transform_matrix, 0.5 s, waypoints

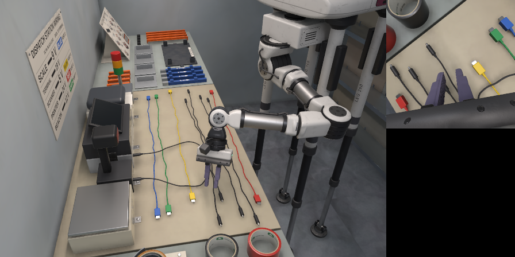R 676 235 905, 31 31 -90, 71 -71 0, 20. Base. Camera 1073 865 1649, -38 -72 -57, -88 48 -2
matrix: 0.633 0.709 0.311 0.676 0.637 -0.705 0.310 0.235 0.439 0.002 -0.898 0.905; gripper: 0.020
base: 0.000 0.000 0.000

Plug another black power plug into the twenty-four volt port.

matrix: 0.363 0.914 0.180 0.694 0.823 -0.405 0.398 0.313 0.437 0.004 -0.900 0.883
